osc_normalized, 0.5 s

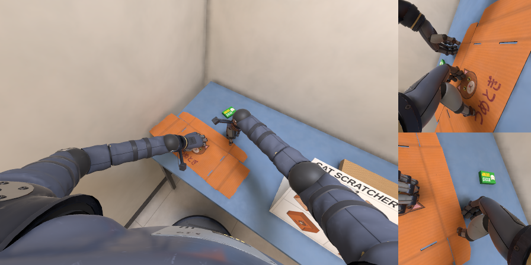R 569 -51 30, -35 -8 -93, 92 16 -36, 33, tips 15 24 124, 21 74 126, 4 70 125, -12 71 122, -28 72 109. L 498 115 16, 28 11 -95, -53 85 -5, 83, tips 10 7 123, 20 -91 126, 4 -92 125, -12 -94 122, -28 -96 107. Base. Head 12 57. Camera 113 11 771, 53 11 -84, 21 -98 0

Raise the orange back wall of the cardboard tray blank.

[-0.005, 0.002, 0.025, 0.000, 0.000, 0.000, 0.65, 0.000, 0.000, 0.000, -0.002, -0.014, -0.008, 0.000, 0.000, 0.000, 0.000, 0.000, 0.000, 0.000, 0.000, 0.000, 0.000, 0.000, 0.000, 0.000, 0.000, 0.000, -0.41, -0.002, -0.050, -0.001, 0.002, 0.018, -0.002, 0.000, 0.012, 0.000, 0.000, 0.000, 0.000, 0.000, 0.000, 0.000, 0.000, 0.000, 0.000, 0.000, 0.000]
